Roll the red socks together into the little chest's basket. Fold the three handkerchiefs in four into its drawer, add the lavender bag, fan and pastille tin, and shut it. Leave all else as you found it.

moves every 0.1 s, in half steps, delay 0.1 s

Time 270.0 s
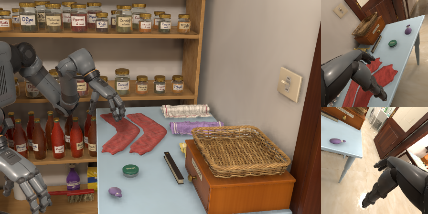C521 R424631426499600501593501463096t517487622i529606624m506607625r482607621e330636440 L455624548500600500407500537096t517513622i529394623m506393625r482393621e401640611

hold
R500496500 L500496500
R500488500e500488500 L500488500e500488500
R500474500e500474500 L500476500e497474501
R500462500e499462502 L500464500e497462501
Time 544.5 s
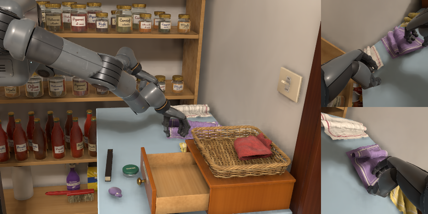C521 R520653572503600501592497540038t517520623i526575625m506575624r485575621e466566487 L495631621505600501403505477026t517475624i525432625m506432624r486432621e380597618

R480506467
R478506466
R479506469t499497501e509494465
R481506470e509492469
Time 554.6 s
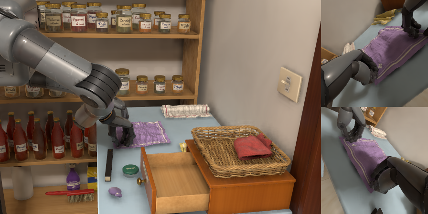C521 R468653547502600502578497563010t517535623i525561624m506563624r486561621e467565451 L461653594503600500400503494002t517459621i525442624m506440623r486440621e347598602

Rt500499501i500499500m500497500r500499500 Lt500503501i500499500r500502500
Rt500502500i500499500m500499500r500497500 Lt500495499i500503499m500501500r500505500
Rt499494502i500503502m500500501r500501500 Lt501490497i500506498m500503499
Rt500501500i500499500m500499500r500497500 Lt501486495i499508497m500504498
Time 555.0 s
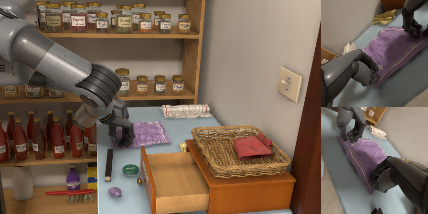C521 R468653547502600502578497563004t517538622i525558624m506560624r486558621e467565451 L461653594503600500400503494007t517463623i525440624m506439624r486442621e347598602

Rt501507498i500496499m500497499r500497500 Li500505499
Lt500495499
Rt501512496i499493498m500496499r500498500 Lt501491496i500506498m500502499
Rt501512495i499493497m500496498r500498500 Lt502486494i499509496m500503499r500501500
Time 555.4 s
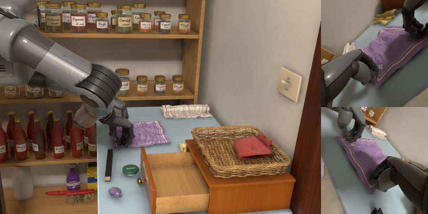C521 R468653547502600502578497563000t518543621i524556623m506558624r487555621e467565451 L461653594503600500400503494000t517455620i524444623m506442623r487443621e347598602

Rt501510496m500497499 Lt500509503i500497501m500498502r500499500
Rt500491503i500502501m500502501r500503500 Lt501501501i500501500m500498501r500501500
Rm500502502 Lt500510504i500497502m500498502r500499500
Lt500501501i500499501r500502500
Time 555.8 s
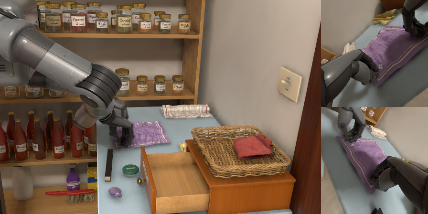C521 R468653547502600502578497563000t517543622i524556624m506556623r487555621e467565451 L461653594503600500400503494000t517457621i524444623m506442623r487444621e347598602

Lt501493498i500503499m500502500
Rt499497501 Lt502486495i499508497m500505499r500503500
Rt500503501i500496500m500495500r500495500 Lt502481492i499511496m500506498
Lt502483492i499511496m500505498
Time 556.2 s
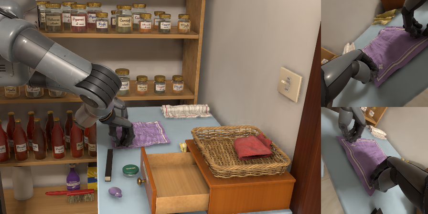C521 R468653547502600502578497563003t517538623i524557624m506557625r487557621e467565451 L461653594503600500400503494000t517454621i524444624m506444623r487446621e347598602

Rt500504500i500495500m500495500r500495500 Lt503483492m500504498r500501500
Rt500506500i500495500m500495500r501494500 Li499512495m500505498r500501500
Rt500506500i500495500m500495500 Lt500505503i500503500m500502501r500504500
Ri499494499 Lt500504503i500503500r500505500
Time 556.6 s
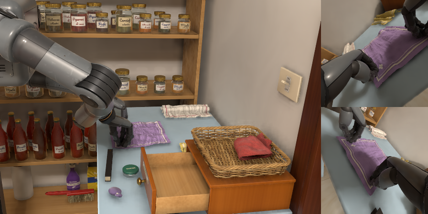C521 R468652547502600502578497563000t517541624i524553625m506552625r487552621e467565451 L461653594503600500400503494000t517452620i524444624m506445623r487447621e347598602

Rt501510497i499493498m500496499 Li500503501m500503501
Rt502520493i499488496m500493497 Lt500498501i500504500m500504500r500503500
Rt504529487i499483493m500491495 Li499506500m500505500
Rt504530486i499482492m500491494 Li499507499m500505500
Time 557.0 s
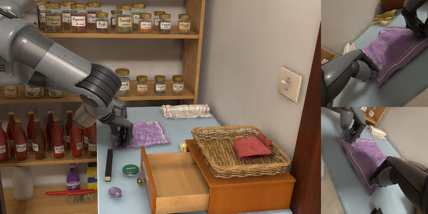C521 R468652547502600502578497563000t516543625i524551625m506549625r487548621e467565451 L461653594503600500400503494000t516456624i524445625m506448625r487452621e347598602

Rm500491495 Lt501494498i499506498m500503499
Rt505528487 Lt502483494i499512495m500505497
Lt504472488i499516493m500508495
R500498500t504525489i499484493m500492496 L499502502t504476490i499513494m500506496r500499500
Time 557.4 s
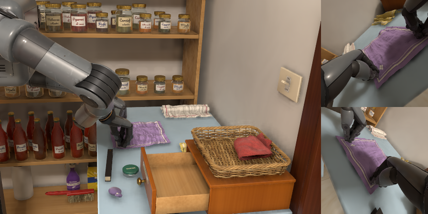C521 R468653547502600502578497563000t516545624i524551625m506549625r487548621e467565451 L461653594503600500400503494000t516457624i524449625m506450625r487453621e347598602

R502494501t503512495i500496498m500499498r500504500 L499496502t503489495i500504497m500500498r500495500
R502492501t501500499i500499499m500503500r500505500 L500492500t502500499i500499500m500498500r499494500
R499492502500502500500t501489500i501506500m500507499r499513501 L500492500t501511500i501495499m500492501r499490500
R498494499501508503500t500495500i500502500m500503500r500504500 L498494499499500502500t501507500i500498499m500497500r500495500
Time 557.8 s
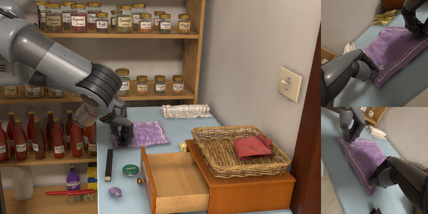C521 R468652547502600502578497562000t516543624i524554625m506551625r487552621e467565451 L461652594503600500400503494000t516456623i524446625m506448624r487448621e347598603

R496496500500514504500t500491500i501506499m500508500r499507500 L494496499497498503500t500510500i501491500m500492500r499492500
R496498498501520507500t500498500i500502499m500503500r500500499e499506506 L492496499496498505500t500503500i500497500m500498499r500498500
R496500498502526510500t500493500i501507500m500508500r499506499 L490498498493498506500t500507500i501493500m500493500r499493500
R496500498502528510500t500497500i500503500m500503500r500502500 L489498500492496508500t500504500i500497500m500496500r500496500
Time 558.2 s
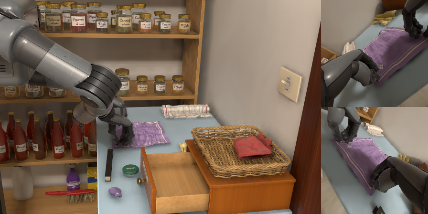C521 R467651547499600503585500553006t516536624i524558624m506558625r486559621e467566452 L460651593500600497400500493008t517465623i525440625m506441624r486441621e346598603

R495500498502530510500t500492500i501507500m500508500r499508500 L487500499492496508500t500509500i501492500m500491500r499491500
R493500497503528508500t500497500i500503500m500503500r500503500 L487500499493498506500t500504500i500497500m500497500r500497500
R492500499501522507500t500492500i501508500m500507500r499508500 L488500497495498506500t500508500i501493500m500493500r499493500
R494500499500516504500t500497500i500503500m500502500r500503500 L490500498496498505500t500503500i500497500m500497500r500497500
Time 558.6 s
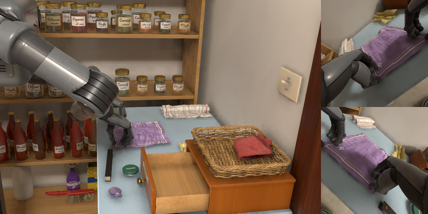C521 R466651547493600506594505534018t516530624i525564625m506565625r486565621e465570452 L457651593496600492401495490022t517472623i525434625m506434624r486433621e346597604

R496500498501510503500t500492500i501507500m500507500r499507500e500502504 L494500499t500507500i501493500m500493500r499493500
R496504498t500497500i500502500m500503500r500502500 L496504500t500503500i500497500m500497500r500497500
R496508498t500493500i501507500m500507500r499507500 L496506498t500506500i500495500m500495500r500495500
R496508498t500497500i500503500m500503500r500502500 L496508498
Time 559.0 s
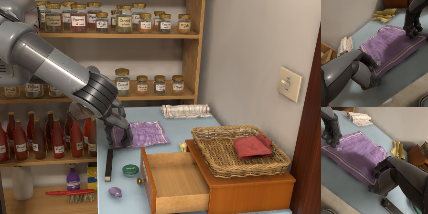C521 R465651547491599507596507528031t516523624i526570625m506571625r485571621e465571453 L455651593494599490401493490033t517478623i526428625m506428624r485427621e345597604

R496506498t500495500i500505500m500505500r500505500 Lt500504500i500497500m500496500r500497500
L496502500i500498500m500498500
R496502498m500503500 L496502500m500498500
R492502499m500503500 L492502499
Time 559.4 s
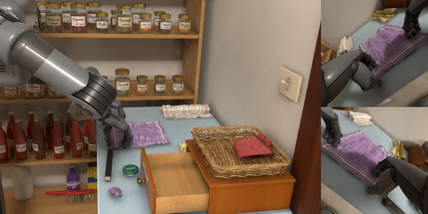C521 R464652546491599507596507528040t516518624i526575625m506574624r485576621e465572453 L455652593494599490401493490041t517482623i526425625m506424624r485424621e344596604

R486502498 L486502498
R477502497 L477502497
R472502494500500500500 L474502495m500500501
R470502493501500498500m500500501 L472502494500498500500
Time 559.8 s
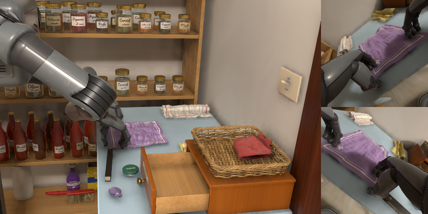C521 R461652546491599507596506528042t516518624i526576625m506577624r485576621e464573452 L451652592495599490401494490042t517482623i526424625m506424624r485424621e341595603

R468502492 L470502493501498498500
R470504493501500498500e497506503 L470502493499500497500
R472504494501500498500m500499501 L470502493499500497500
R473506497501500494500 L474504495501500494500
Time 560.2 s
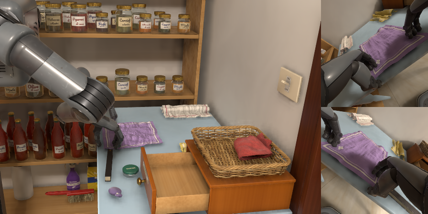C521 R455652544494600508596504528042t516518624i526576625m506577625r485576621e463575452 L445652591496599490401495489042t517482623i526424625m506424625r485424621e335592601

R474508495504500486500 L476506496502500486500
R475512493505500478500m500499500 L477508497502500477500
R476514494508500473500m500498500 L477510497502500470500m500501500
R476514494509498471500e482526516 L477512497503500469500
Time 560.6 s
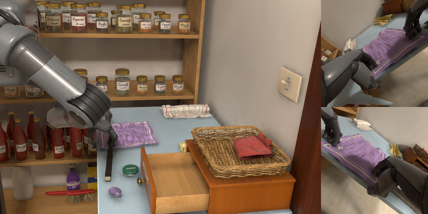C521 R450653544507599511596491528042t516518624i526576625m506577625r485576621e460578453 L441653590510599492401509490042t517482623i526424625m506423625r485424621e327587595

R478514495509498471500e483524519 L479512497503498469500
R480516496509500471500e480528520 L482512496503498469500
R482516496508500473500e480530520 L484510497505500469500
R486514496508500473500m500497499e480526520 L486510498504500471500
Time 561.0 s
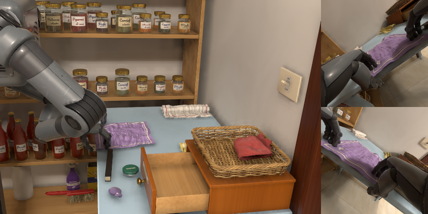C521 R447655543529594517591467526043t516518624i526576625m506578625r485576621e456584457 L437655589533594494406532490042t517482623i526424625m506424625r485424621e319582582

R488514497507500475500m500496499e475528513 L490510498501500472500
R492512499508500477500m500495499e466532502 L494510499502500475500
R492512499508498477500e463534494 L494508499504498476500
R494510499505498483500e467528492 L494506499502498481500m500501499
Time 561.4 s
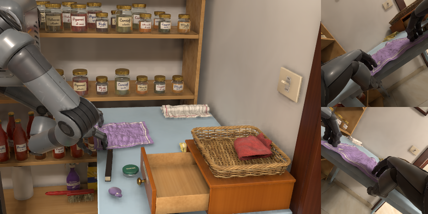C521 R445656543546586522583449524042t516518624i526576625m506577625r485576621e451590459 L436656589551586496414550491042t517482623i526424625m506424625r485424621e318581574

R496508498502500490500m500495500e475520491 L496504498500500489500
R500506500502500495500m500495499e485510493 L500502500501500494500
R500504500501500498500m500494499 Lm500499500
hold
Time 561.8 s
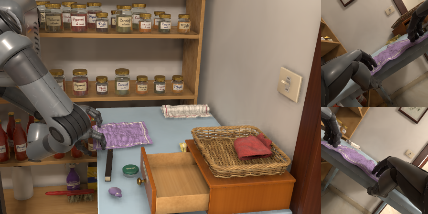C521 R445657543553581525578442523042t516518624i526576625m506577625r485576621e446595458 L435657589558582497419557491041t517482623i526424625m506425624r485424621e319582571

hold
R498504499m500494499r500499500 L498500499t500499500r500501500
R495504498t501501500m500497500r500498500e490508489 L496502500i500501500m500501500
R495502498i500499500m500496500r500499500e485510485 L494502499t500496500i500502500r500505500
R495502498t500503500i500497500m500498500r500498500e487508485 L495500498t500498500r500502500
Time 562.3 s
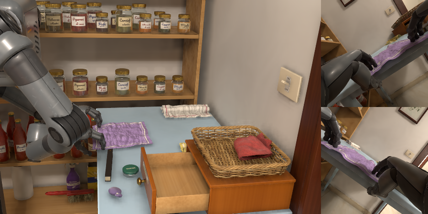C521 R444657543553581525578442523042t516518624i526576625m506577625r485575621e445595457 L435657589558582497419557491041t517482623i526424625m506424624r485425621e319582570

R500498500t500503500i500498500r500495500e493502490 L498496499m500500501r500504500
R504494502t500508499i500496500m500497499 L504492502t501495499i500503499m500502500r500503500
R506492501t500504500i500496500m500495500r500497500 L506490501t501493499i500504499m500502500
R508492501i500498500m500499500r500497500 L506494501t500499500i500502500
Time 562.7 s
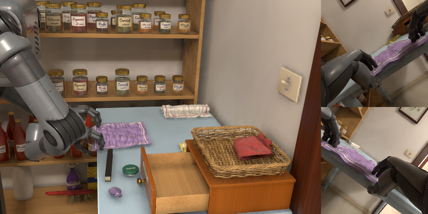C521 R444656542552582524579443523036t517521624i526573625m506575625r485571621e443596455 L434656589558582497419557491037t517479623i526427625m506424625r485429621e318581570

R508496501t500505499i500496499m500498499r500496500 L508496501t500498501i500503501m500505500r500502500
R510498502t500503500i500496500m500496500r500496500 L510496502t499499501i500503501r500504500
R508496501t500504500i500496500m500495500 L506496501t500497500i500504500m500505500
R504494502i500497501r500496500 L502496501t500496500i499506500m500505500r500505500
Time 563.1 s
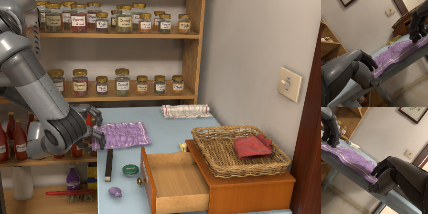C521 R445655543552582524579443523027t517527623i525568624m506571624r486567621e444596455 L436655589558582497418557491029t517475624i526430625m506429624r486432621e318582571

R500492500t500503500i500496500m500495500 L500494500t500496500m500505500
R498492499t500503500i500495500m500495500r500495500 L500492500i500505500m500505500r500505500
R500490500t500504500i500495500m500495500r500497500 L501490498t500496500i500504500m500505500
R499490502t500504500i500495500m500495500r500496500 L499490497t500496500i500505500m500505500r500504500
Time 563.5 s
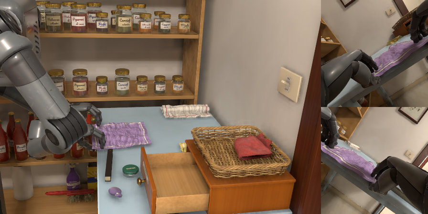C521 R446654543552582524579443523019t517530623i525564625m506565625r486563621e444595454 L436654589558582497419557491019t517471624i525436625m506435624r486437621e318581571

R499492502t500504500m500495500 L500492500t500496500m500505500
R500494500t500501500m500499500r500495500 L500492500t500496500i500505500m500505500r500504500
R500494500t500505499i500496499m500499500r500495500 L500494500t500496500m500504500
R500494500t500504500i500497500m500496500r500498500 L500496500t500499500m500501500r500505500
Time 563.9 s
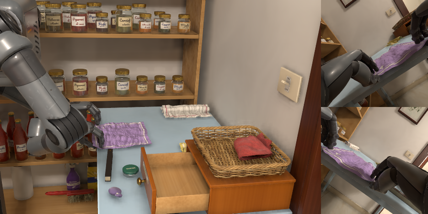C521 R446652543552582524579443523009t517534623i525559625m506560625r486559621e445595454 L436652589558582497419557491009t517467624i525441625m506441625r486441621e317580571

Rt500502500i500499500m500499500r500497500 Lt500495498i500504498m500502499r501506500
Ri500499501m500498500r500501500 L500498500t500499500i500502500m500501500r500502500
Rt500501500i500499500r500497500 Lt500496499i500503499r500504500
Rt500505498i500496498m500498499r500496500 Lt500501501i500500501m500501501
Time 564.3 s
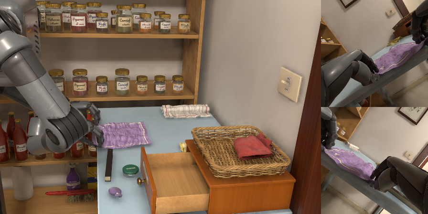C521 R446651543552582524579443523005t517537623i524557625m506558625r487555621e445595454 L436651589558582497418557491002t517463623i524446624m506443624r487447621e317580571

Rt500504500i500495499m500495500r500495500 Lt500497500i500504500m500505500r500505500
Rr500494500 Lt500497501r500504500
Rm500496500 Lt500496500i500505499m500506499
Rt500504500i500496500m500495500 Lt500495500i500505499m500505500
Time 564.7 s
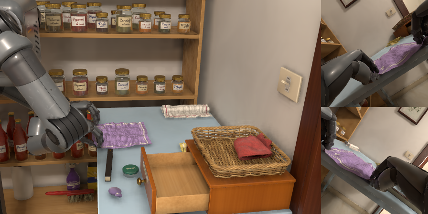C521 R446651543552582524579443523000t517539623i524554624m506555624r487551621e445595454 L436651589558582497418557491000t517462623i524447625m506446625r487450621e317580571

Rt500505500i500495500m500495500 Lt500494500m500505500
Rt500506500i499494499m500495500 Lt500493500
Rt501504499i500497499m500498499 Lt500495498i500502499m500502499
Rt501510497i499494498m500496498 Lt501489497i499506498m500504498
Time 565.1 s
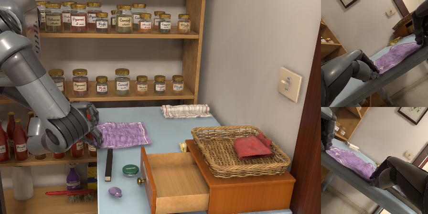C521 R446651543552582524579443523000t516538625i524552625m506551626r487548621e445595454 L436651589558582497419557491000t517461625i524449625m506450626r487452621e317580571

Rt502514495i499492497m500495497 Lt501485495i499509497m500506497
Rt502517495i499491497m500494498 Lt501485495i499509497
Lt502485495
hold
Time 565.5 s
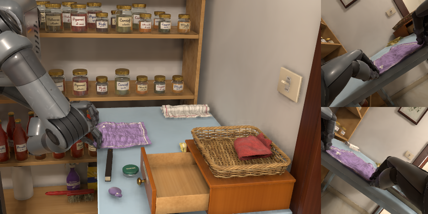C521 R446651543552582524579443523000t515539625i524550625m506550625r487548621e445595454 L436651589558582497419557491000t516459625i524450625m506450626r487452621e317580571

hold
hold
L495502498
L490506498
R500498500 L484508497
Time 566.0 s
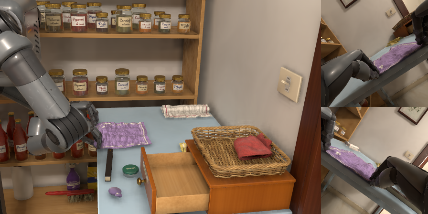C521 R446651543552582524579443523000t515540625i524551625m506550626r487548621e445595454 L436652588558582497419557491000t516459625i524451624m506450626r487452621e317580570

L482510496
L482508496
L486506498
hold
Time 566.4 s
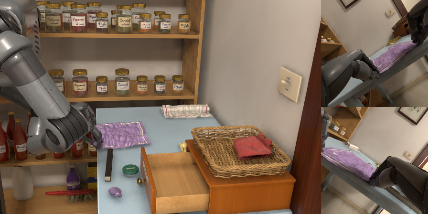C521 R446651543552582524579443523000t515540625i524551625m506550626r487548621e445595454 L432653588558582497419557491000t516459625i524451624m506450626r487452621e316578570

L498502499
hold
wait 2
L503502499t502488496i500505498m500504498
L503504497t501497498i500497500m500497498r499494500
